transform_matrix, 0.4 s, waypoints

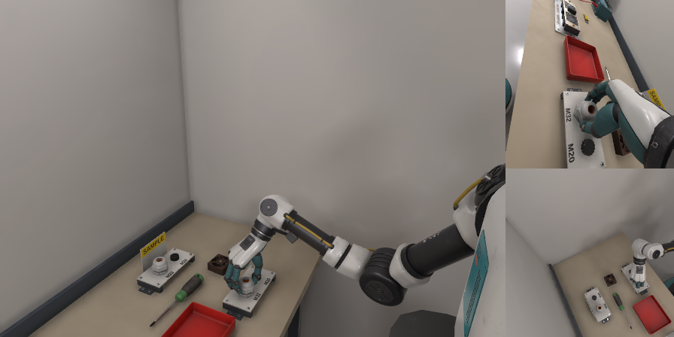R 524 -253 53, -1 0 -100, 51 86 0, 37, tips 14 20 124, 24 72 125, 6 73 125, -10 40 61, -21 40 56. Base. Camera 147 415 693, 44 -82 -37, -88 -48 1
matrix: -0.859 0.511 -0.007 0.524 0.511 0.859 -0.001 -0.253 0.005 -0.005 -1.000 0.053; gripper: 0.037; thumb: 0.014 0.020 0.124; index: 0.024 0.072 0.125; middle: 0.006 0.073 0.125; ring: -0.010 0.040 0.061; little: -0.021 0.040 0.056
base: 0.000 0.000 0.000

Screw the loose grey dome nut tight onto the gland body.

matrix: -0.166 0.986 -0.004 0.523 0.986 0.166 0.002 -0.252 0.003 -0.004 -1.000 0.054; gripper: 0.022; thumb: 0.017 0.036 0.121; index: 0.023 0.063 0.123; middle: 0.006 0.062 0.122; ring: -0.010 0.041 0.057; little: -0.021 0.041 0.052
base: 0.000 0.000 -0.001
